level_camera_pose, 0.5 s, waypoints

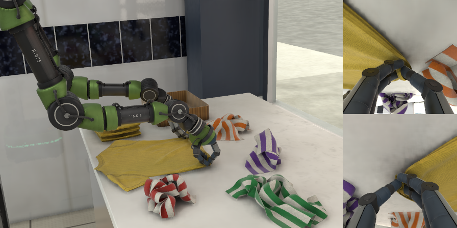R 97 616 1391, 17 92 36, -95 6 30, 0, tips 0 -5 146, 12 4 148, -12 5 147. L 26 617 1648, 41 86 -29, 61 -3 79, 0, tips 0 6 146, 12 -1 146, -12 -6 147. Base. Camera 644, -2 30 95, 100 5 0
R524654598517592536405506530000t500500500i500500500m500500500 L506654662541586471561497579000t500500500i500500500m500500500 B500500500

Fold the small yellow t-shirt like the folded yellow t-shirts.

R525654597516593534405505532000t500527483i500479488m500480490 L507654664541586471561497579026t500518500i500481500m500480499 B501500500
